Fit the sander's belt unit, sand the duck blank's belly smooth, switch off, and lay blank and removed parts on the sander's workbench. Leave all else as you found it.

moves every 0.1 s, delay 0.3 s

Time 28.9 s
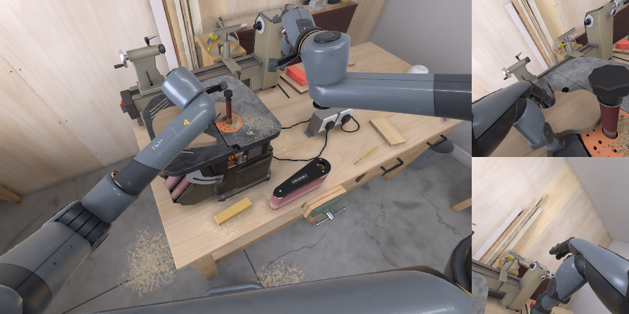C555 R531570391492574566492433574096t517487622i529606623m506607625r482607621e611541290 L471617377514598511540504409057t517495624i526427625m506417625r487460567e425602279 E493554

Lr500500497
Lr500500497
Lt503465494r500500497
L496500498500502500500
L488500493500506500500r500499497
L481500489500511500500
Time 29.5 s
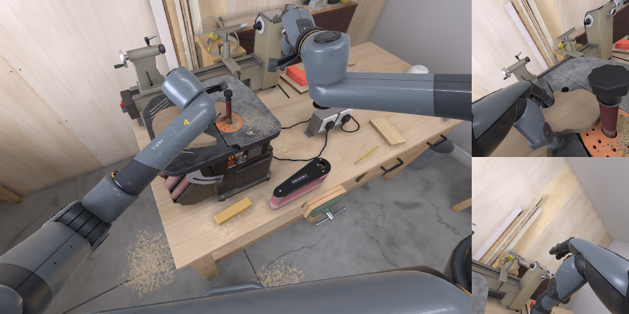C554 R531570391492574566492433574096t517487622i529606623m506607625r482607621e611541290 L472617377514598510540504409052t516492624i526428625m506420624r487460561e425602279 E493554

L476499486500516500500
L478499486500521500500i498519495m500515497r500499499e468498482
L483499489500525500500e470494485
L488499491500526500500e475492488
L491499492500526499500
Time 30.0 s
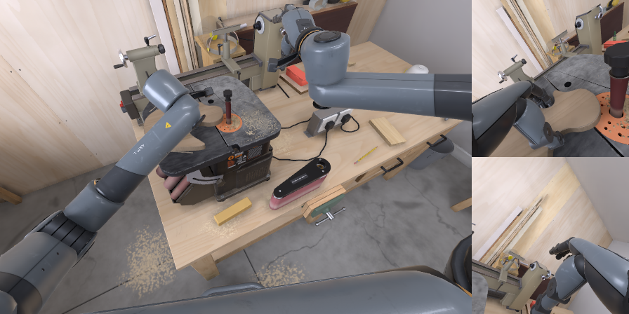C555 R531570391492574566492433574096t517487622i529606623m506607625r482607621e611541290 L465617373515599508526504403052t517492624i526428625m506420624r487459558e417603273 E493554

L491499492500527499500
L492499492500527499500
L493499493500527500500
L494499494500527500500
L495499495500527499500
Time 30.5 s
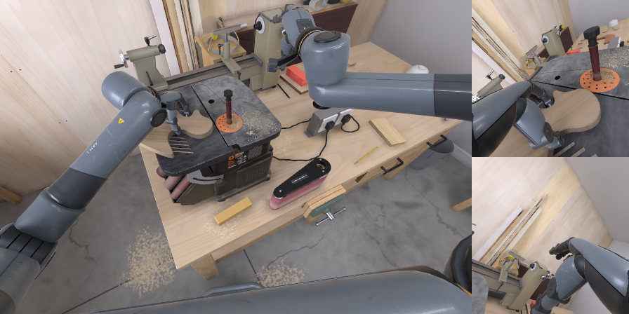C555 R531570391492574566492433574096t517487622i529606623m506607625r482607621e611541290 L458617367517599500478504402052t517493624i526428625m506420624r487458557e404599267 E493554

R501500500 L495499496499527499500
L496499496499526500500
L496499495500526500500
R499500500 L496499494500527500500
L496499494499527500500
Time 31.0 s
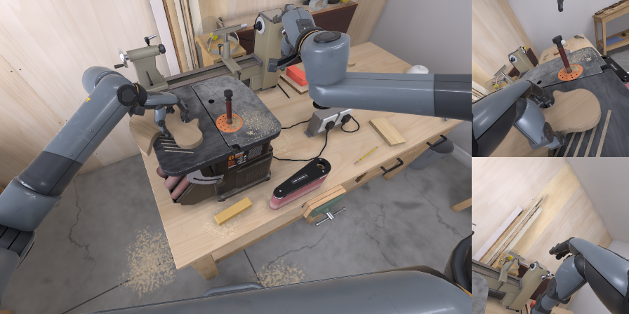C554 R531570391492574566492433574096t517487622i529606623m506607625r482607621e611541290 L455617363515599491434503425052t517493624i526428625m506420624r487458557e399592270 E493554

L497499495499524500500
L498499497500519500500
L499499498500512500500
L500499498t501465494r500499499
L500499499500502500500
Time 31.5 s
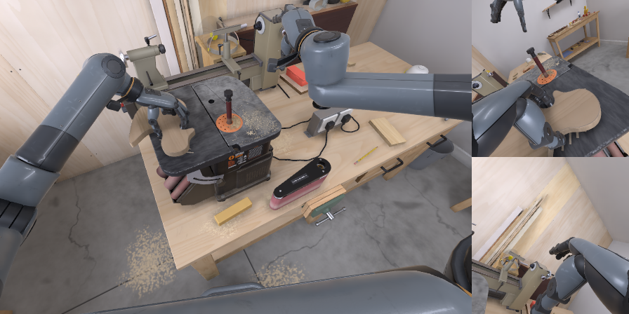C555 R531570391492574566492433574096t517487622i529606623m506607625r482607621e611541290 L452617360509599485407503464052t517493624i526428625m506420624r487458557e401587278 E493554

L500499499
hold
hold
Lt501473497i499514497m500511498
L500499500t500491500i500505499m500504499
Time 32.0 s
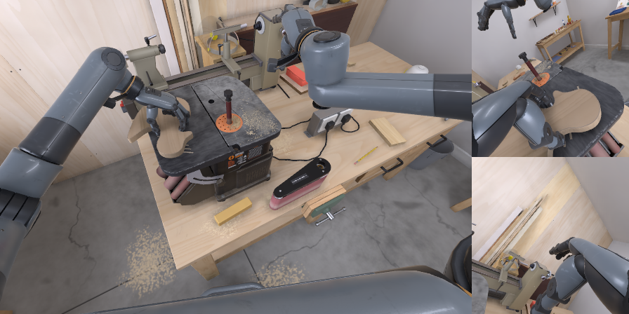C554 R531570391492574566492433574096t517487622i529606623m506607625r482607621e611541290 L452617360507599485403503476052t517493624i526428625m506420624r486457556e402585280 E493554

Lt500501500i500499500m500499500
Lt500501500i500499500m500499500
Lt500501500i500498500m500498500
Lt500501500i500498500m500498500
Lt500504500i501493500m500494500r500501502
Lt501507500i501485500m500492500r500501505
Lt501505500r500501505
Lt501500500i501491500r500501505
Lt500496500r500501505
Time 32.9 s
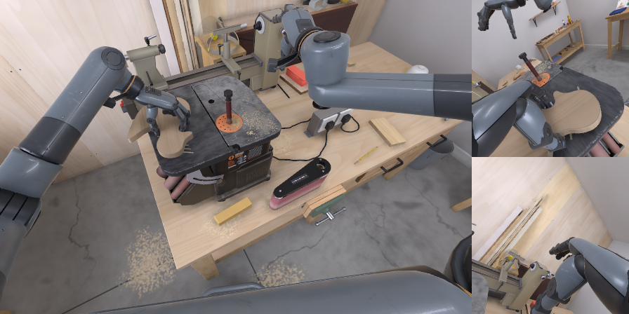C555 R531570391492574566492433574096t517487622i529606623m506607625r482607621e611541290 L452617360507599485403503476060t516496624i526424625m506416625r486457556e402585280 E493554

Lr500501505
Lt500497500r500501504
hold
R499500499499501500500t500502501i500498501m500497500r500497500
R493501496496505502500t500508502i499492501m500492500r501492500
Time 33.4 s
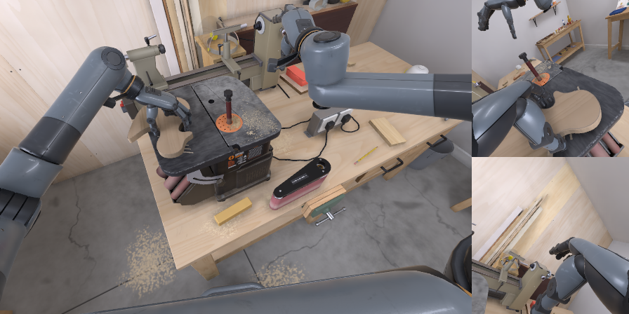C555 R531570391492574566492433574096t517487622i529606623m506607625r482607621e611541290 L452617360507599485403503476072t517498624i527410625m506410625r487459565e402585280 E493554

R485502492492511503500t500511501i499489501m500488500r501488500 L500498500
R476503489488517504500t500510501i499489500m500488500r501488500 L500487500
R470504486484521505500t500512500i499489500m500488500r501488500 L500475501499498499500t500501500i500502500m500503500
R468505484482523505500t500512500i499488500m500488500r501488500e458498536 L504475503496492495500i499507500m500508500
R469505483482524505500t500512500i499488500m500488500r501488500 L509482505493486490500t500497500i500501500m500501500
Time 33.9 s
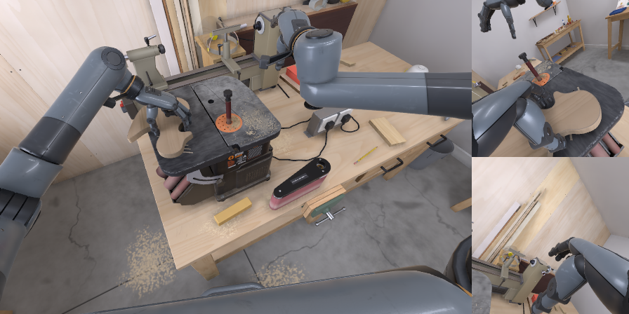C554 R528570389495578562500438578088t517494624i528598625m506600625r483599621e608542294 L452617360507599485403503476070t517497624i527410625m506410625r487460567e402585280 E493554

R470505483482524505500t500512500i499488500m500488500r501488500 L510490505490482486500t500485500i500505500m500505499r500500498
R470505484482524505500t500510500i500495500m500494500r500495500 L510494505489480485500t500496500m500504500r500501500
R470506484482524505500t500503500i500495500m500495500r500495500e449496520 L510497505489479485500t500497500r500500501
R470508484482524506500t500502500i500497500m500496500r500497500e450483514 L511497505489478484500t500501500i500500499m500501501r500500501
R473512485485524506500t500498500i500499500m500499500e456478508 L512498504490478484500t500486498i500506499m500505499r500499499
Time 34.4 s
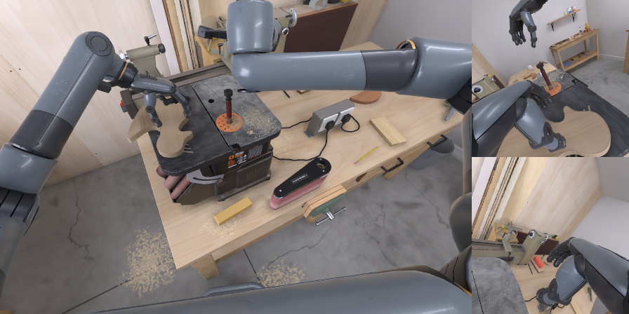C555 R513573380506594535540466585053t517511624i527580625m506581625r484581621e586542311 L456606361523595478410512457063t517494624i527414625m506414624r487460567e402585280 E493554

R477518487489524506500t500510498i500495499m500497499e460484505 L512498504490479485500t500499500i500502500m500502500r500500499
R483520490493522505500t500502500i500499500m500499500e470490502 L513498504489479485500t500498500i500503501m500503500
R490518494496517504500t500508499i500495499m500497499e479494501 L513498504489479485500t500504500i500500501m500499500r500500501
R496511497498509502500t500498501i500501501m500500501e490497500 L514499504489479485500t500501500m500499500
Ri500501500 L514498503489478484500
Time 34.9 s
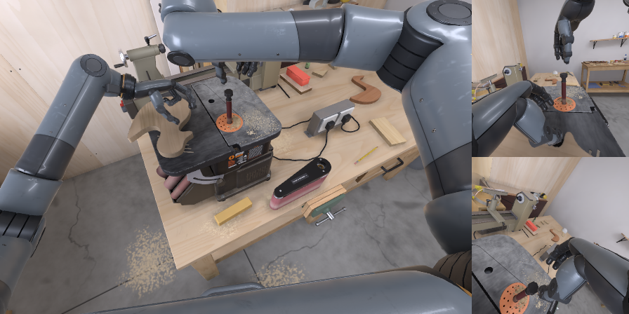C554 R498580372504600504577495564043t517517624i526575625m506576624r485575621e561536318 L463604364558578476440521423046t517483623i527420624m506421624r487460566e403593273 E493554

L514498502490478484500
R500499500i500501500 L513499502490479485500
L513500502489479485500
L515502502490480486500
R500500500 L522504503493486490500
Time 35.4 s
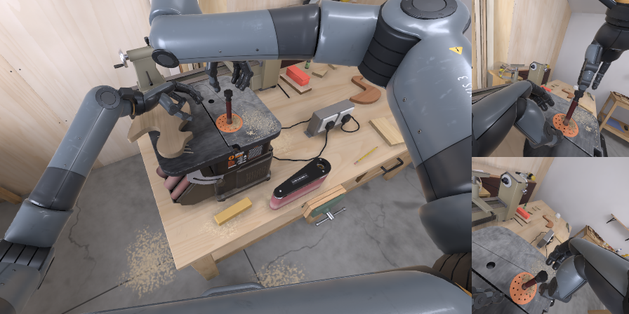C555 R495586370500600500586500551039t517519624i526574625m506575625r485575621e555534318 L471602366584553492481514403050t517487624i527420625m506420624r487460567e405603262 E493554

L529505504497494495500
L528507504
L521507503
L511504501
hold
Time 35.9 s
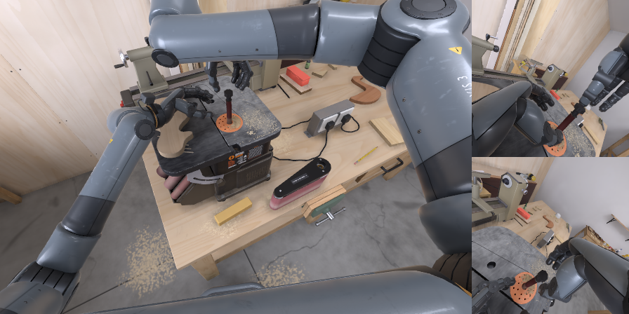C554 R495586370500600500586500551039t517519624i526575625m506575625r485575621e555534319 L482603369593535510511501401050t517487624i527420625m506420624r487460567e415612256 E493554

hold
hold
R502506501e499497500 L507503501
R503512502501501501500e500492499 L513505502499499500500
R502515501e499492499 L516506502
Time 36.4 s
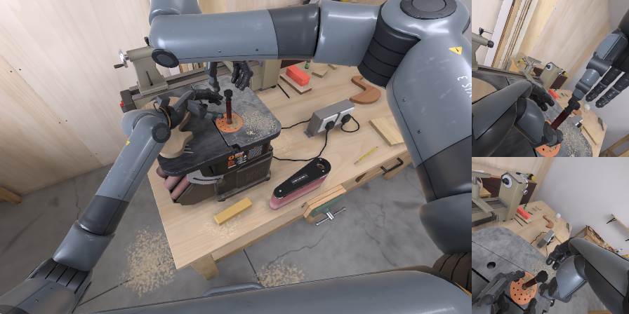C554 R495586370500600500586500551039t517519624i526575625m506575625r485575621e555534319 L487605369593535510511501401050t517487624i527420625m506420624r487460567e419613257 E493554

R501514500e497493499 L514505501
R500508500e498495499 L508503500
L502501500
L500500500
Rt500503500i500497500m500496500r500497500 Lt500497500i500503499m500503500
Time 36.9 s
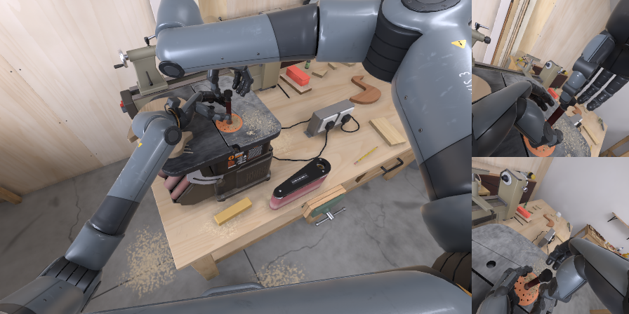C555 R495591370500600500586500550039t517519624i526575625m506575625r485575621e555531318 L493607370593535511512500401050t517487624i527420625m506420624r487460567e423615257 E493554

Rt500506500i500495500m500494500r500495500 Lt500495500i500505499m500505500
Rr500495500e499495499 Lt500495500i499505500
Rt500505500i500495500m500494500r500495500 Lt500495500i500504500m500505500
Rt500505500i500495500m500494500r500495500 Lt500496500i500504500m500505500
Rt500505500i500495500m500494500r500495500 Lt500496500i500505500m500505500
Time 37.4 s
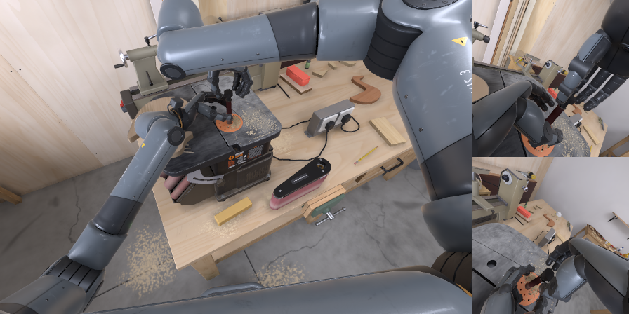C555 R495592371500600500586500550034t517521624i526572625m506572625r485573621e555531318 L494607370593535511512500401046t517485624i526423624m506422624r487460567e424615258 E493554

Rt500504500i500495500m500494500r500495500 Lt500496500m500505500
Rt500505500i500495500m500498499r500495500 Lt500496500i500504500m500505500
Rt500502499i500499500m500498499r501493500 Lt500496500i500505500m500505500
Rt501517495i499492498m500495498 Lt500496500i500505500m500505500
Rt503531487i499484494m500490496 Lt500495500i500505500m500505500
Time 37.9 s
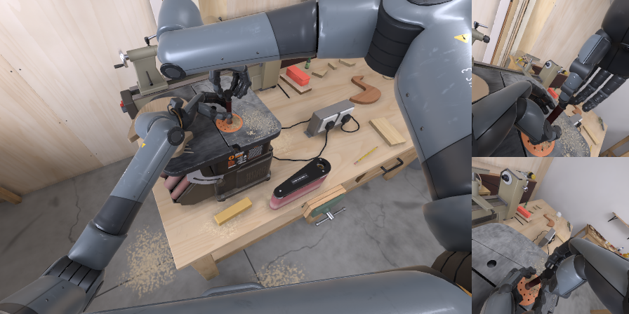C554 R495592371500600500586500550020t517528624i525566625m506564625r486565621e554530318 L494607370593535511512500401032t517478624i526430625m506430624r487460567e424615258 E493554

Rt504532487i499483494m500489496 Lt500495500i500505500m500505500
Rt504528489r500499500 Lt500495500i500505500m500505500
Rr500499500 Lt500495500i500505500m500505500
Lt500495500i500505500m500499500
Rr500499500 Lt500495500i500500499m500499500
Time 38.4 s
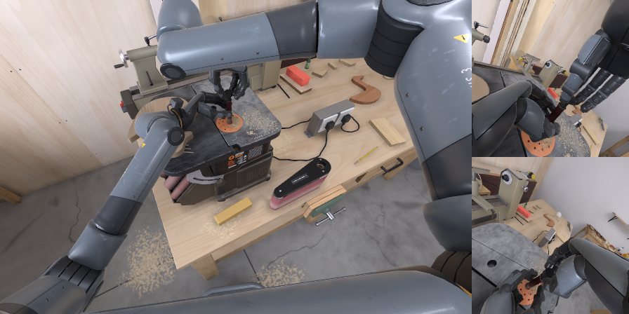C555 R495592371500600500586500550017t516531623i525564625m506564625r486559621e555530318 L494607370593535511512500401019t517472624i525437625m506437624r487460567e424615258 E493554

Lt500493498i500504498m500505498r500500499
Lt502478492i499512496m500513495r500500497
Lt504466483i498520492m500519491
Lt506463481i498522491m500520490r500500497
Lt506463481i498522491m500520490r500500497
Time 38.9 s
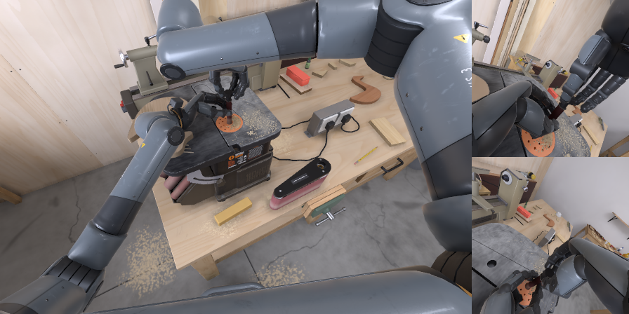C555 R495592371500600501586500550017t516531623i525564625m506563625r487557621e554530318 L494607370593535511512500401012t517467624i525439625m506438625r487460567e424615258 E493554

Lr500500497
Lr500500497
Li498522490r500500497
hold
Lr500499497
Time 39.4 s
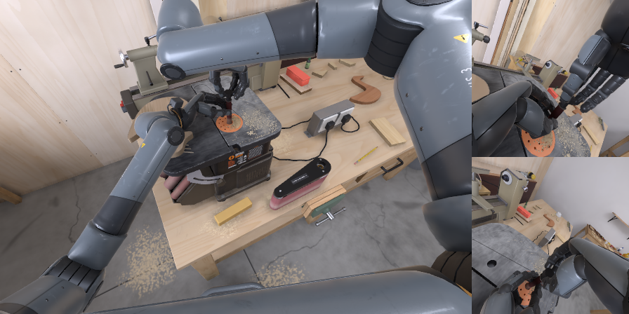C554 R495592371500600501586500550017t516531623i525564625m506563625r487557621e554530318 L494607370593535511512500401008t516465623i525440625m506440624r487459562e424615258 E493554

hold
hold
Lr500499499
hold
hold
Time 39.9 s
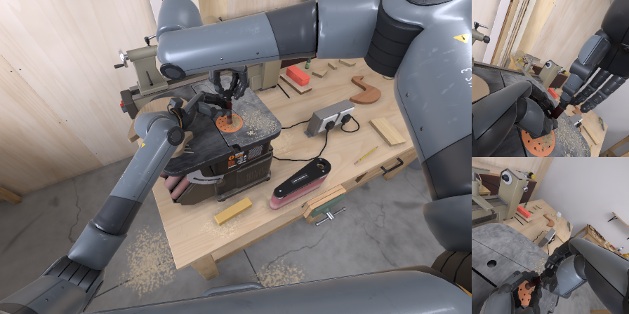C555 R495592371500600501586500550017t516531623i525564625m506563625r487557621e555530318 L493607370593535511512500401008t516465623i525440625m506441624r487459558e424615258 E493554

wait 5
Lt508463481
hold
hold
R502499500
hold
Rt505529488i499482493m500488495
Rt506533486i498480492m500487495
R502499500500498500500t507538481i498477490m500486493
R502499500500489500500m500486494
R502499500500477500500
R502499500500464500500e532493495
R502499501500454500500
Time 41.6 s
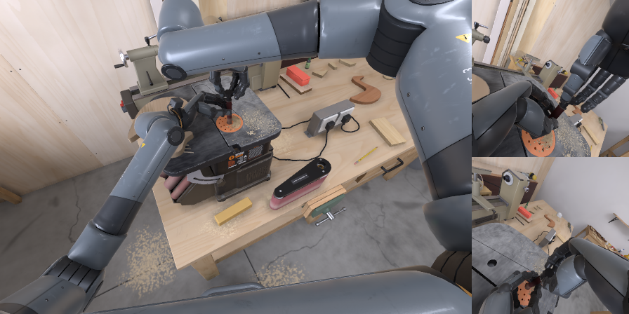C555 R496592370500600500585500553016t517531623i525564625m506563625r487557621e555530318 L494607370593535511512500401008t517465623i525440625m506441624r487458557e424615257 E493554

R501499501500449501500e545495489
R501499501500448501500
R501499501501448501500e541500485
R501499501501449501500t503538481
R501499501500450501500
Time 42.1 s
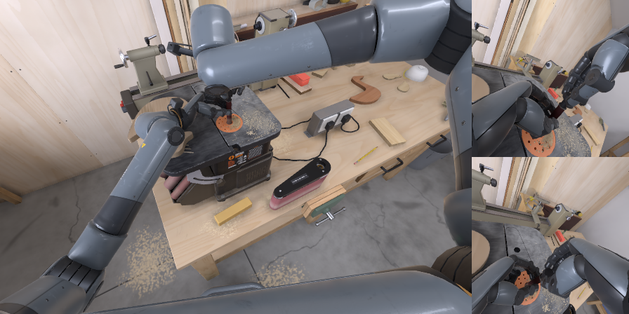C554 R496592370500600499525501597016t519531623i525564625m506562625r487557621e572527315 L493608371593535511512500401008t517466624i525441625m506441624r487458557e424615258 E493554

R500499501500451500500e520499489
R500499501501459501500
R500499501501468501500
R500499501501481501500
hold
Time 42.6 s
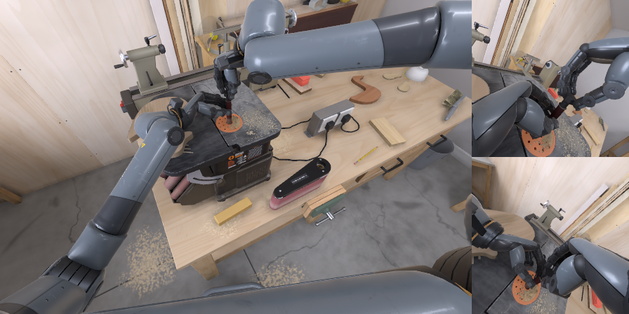C554 R496592370501600499439501579016t518531623i525564625m506562625r487557621e588528308 L493607370593535511512500401008t517466624i525441625m506441624r487458557e423615258 E493554

hold
hold
R500499501500487500500
R501499501500473500500
R501499501500465500500
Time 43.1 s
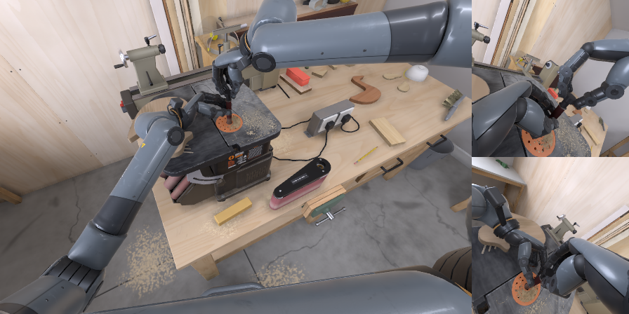C554 R496592370500600500422500563016t517531623i525564625m506562625r487557621e590528307 L493607370593535511512500401008t517466624i525441625m506441624r487458557e424615258 E493554

R501499501500460500500
R501499501500456500500
R501499501500450500500t504537482i498476490
R501499501500445500500
R500499501500443500500
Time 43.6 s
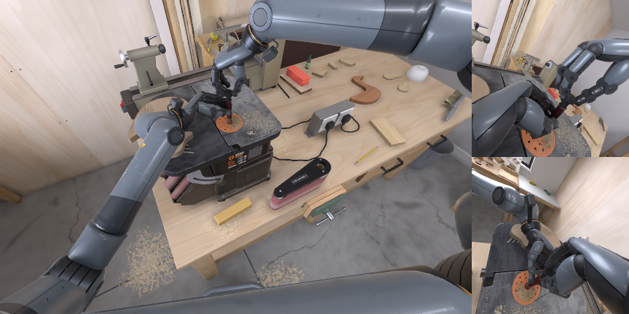C555 R496592370501600500401501512016t517531623i525564625m506563625r487557621e587534310 L493607370593535511512500401008t517466624i525441625m506441624r487458557e424615258 E493554

R500499500500447500500e436504513 L501499499
R500499500499457500500 Lt506462480m500518491
R500499499499470500500
R500499498500485500500
hold
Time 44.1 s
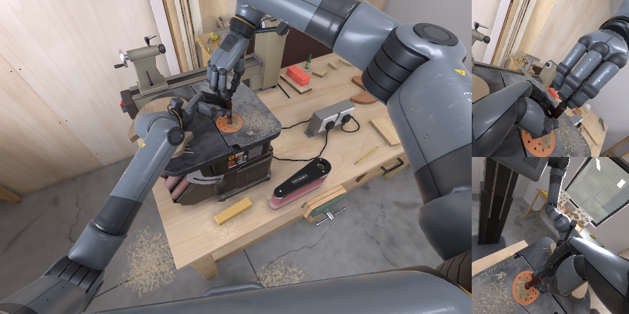C555 R497592371500600500434500425016t516532623i525564625m506564625r487557621e562543319 L494607370593535511512500401008t517466624i525441625m506441624r487458557e424615257 E493554

R500499498
R500499499500499499500
hold
Rt507536483m500485493
Rt504523492i499485495m500490496
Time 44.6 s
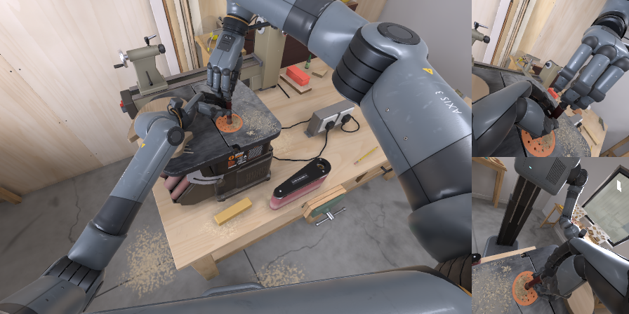C555 R496592371500600500450500414016t516532623i525564625m506564625r487557621e550543319 L493607370593535511512500401008t517466624i525441625m506441624r487458557e424615257 E493554

R500498499t501504499i500497499m500498499
Rt500499500i500501500m500501500r500501500
R500498500t499499500i500502500m500502500r500502500
Rt499499500i500502500m500502500r500503500
Rt500499500i500502500m500502500r500503500
R501499499501505500500t500493500i501507500m500506500r499510500
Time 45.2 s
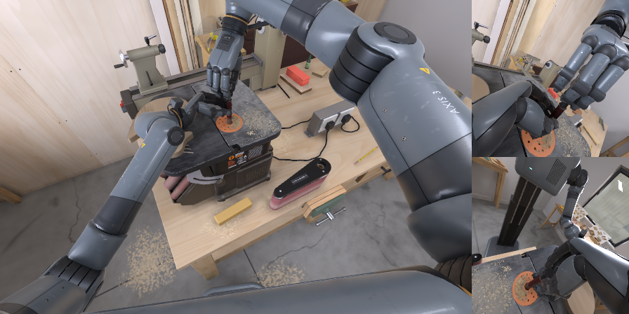C555 R496592371500600500450500413020t516529623i525566625m506565625r486558621e549543319 L493607370593535511512500401008t517466624i525441625m506441624r487458557e424615257 E493554

R501499499501516500500t501491500i501508500m500507500r499513500
R502500499500529500500t501493500i500505500m500505499r499510500e543498497
R502500499500542501500t501497500i500500499r499506500
R502500499500551501500i500498500
R502499498500554501500e559487482
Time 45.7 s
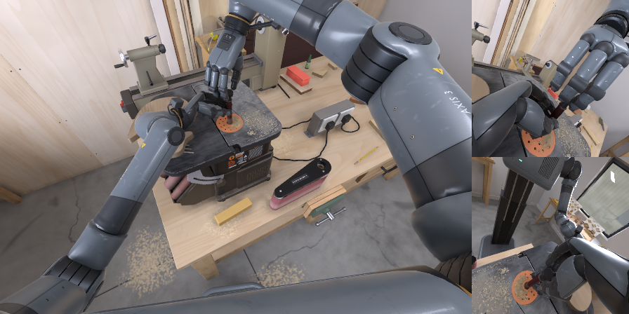C555 R496591371501600501437501422034t516522624i526574625m506572625r485569621e554543319 L494607370593535511512500401008t517466624i525441625m506441624r487458557e424615257 E493554

R502499497500553501500
R500499498500549501500e535475481
R500500499500545501500e521470484
R500500499500542501500
R500500498500539501500
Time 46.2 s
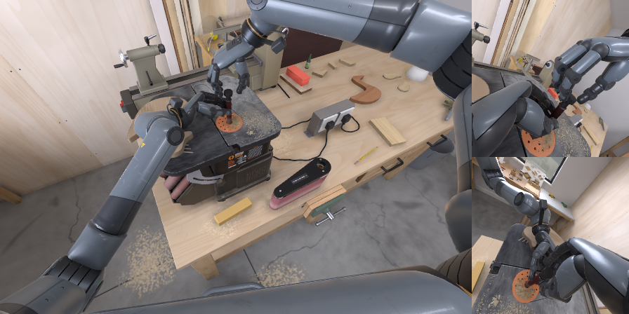C555 R497591371502600500400502504035t517521624i526572625m506573625r485573621e582537312 L493607370593535511512500401008t517466623i525441625m506441624r487458557e423615257 E493554

R499499498501539501500e504491495
R499500498501541501500e504511501
R499500498501545501500e498521507
R499500500500549500500 L501500499
R499500500500552500500
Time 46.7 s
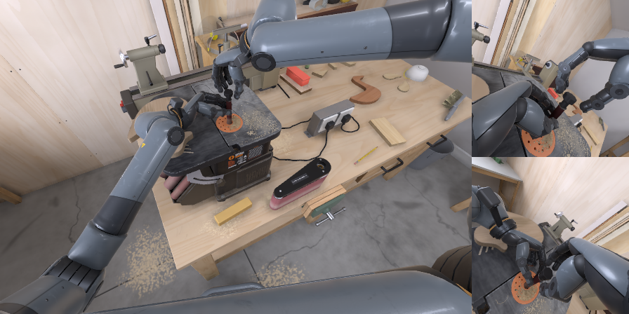C555 R496591370501600499431501572035t517521624i526572625m506573625r485573621e589526306 L493607370593535511512500401008t517466623i525441625m506441624r487458557e424615257 E493554

R499499500501553499500
R499500500501554499500t500501500i500498500m500499500r500498500e457498516
R499500500500554499500t500505500i499494500m500495500r500495500
R499499500499553499500r500495500
R499499499499547499500t500505500i499494500m500495500r500494500e455501508
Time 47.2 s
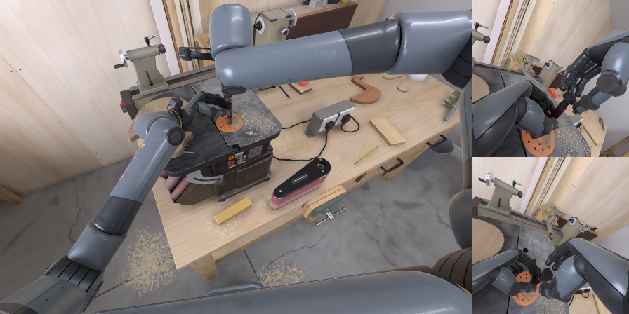C555 R496592370499600500518500598035t517521624i526572625m506573625r485573621e580532313 L493607370593535511512500401008t517466623i525441625m506441624r487458557e424615257 E493554

R500500498500537498500t500504500i499494500m500495500r500494500e461489502
R501500498500522498500t500504500i499494500m500495500r501494500e474486499
R501499499500509499500t500504500i500499500m500495500r501494500e486488498
Rt500504500m500495500r501494500
Rt500503499i500495498m500499499r501494500
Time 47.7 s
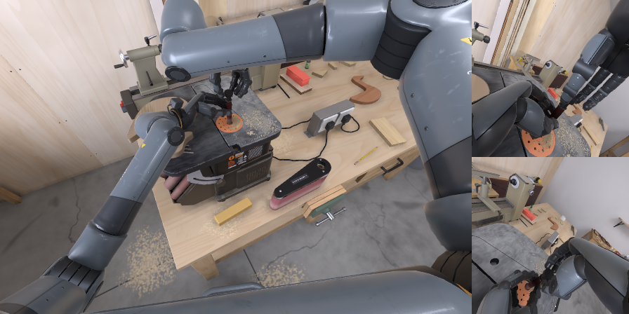C555 R496592370500600501585500553022t517527624i525564625m506566625r486565621e557530318 L494607370593535511512500401008t517466623i525441625m506441624r487458557e424615257 E493554

R500500499t502518495i499486496m500496498
Rt503529489i498480493m500493496
R500499499500491500500
R501499499500479500500t504529489i498480493m500491497
R502499499500465501500
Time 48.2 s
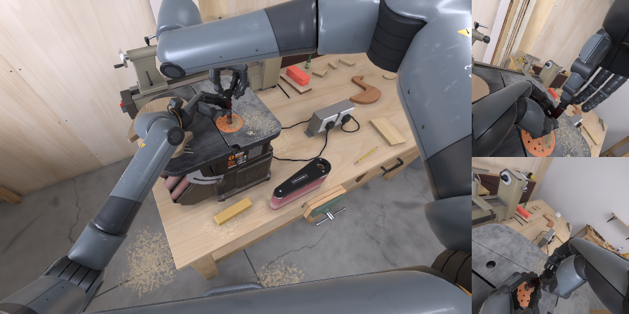C555 R496592371500600501587500550017t517529623i525563625m506563624r487557621e554527317 L493607370593535511512500401008t517466623i525441625m506441624r487458557e424615257 E493554

R502499499500454501500t505531487i498478492m500489496
R502500498500448500500t506535484i498476490m500488495
R502500499500446500500t507538482i498475489
R503500499500446500500e546502484 Lt507462479m500517492
R504500499500446501500
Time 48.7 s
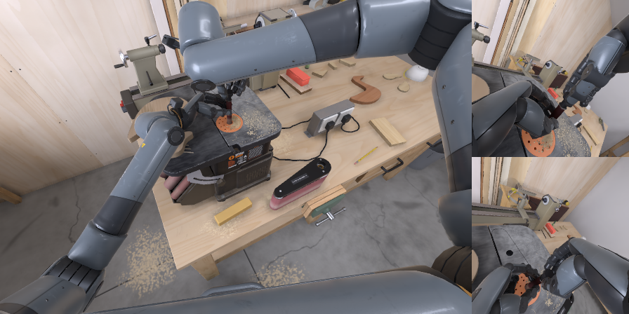C555 R495592371500600500545500589016t516530623i525562625m506563625r487556621e566526315 L493607370593535511512500401008t517466623i525441625m506441624r487458557e424615257 E493554

R504500500500449501500
R504499500500452500500e520500489
R504499501500455500500e510497493
R504500501500459500500e503500498
R504499502500462500500e499508503 L502499499
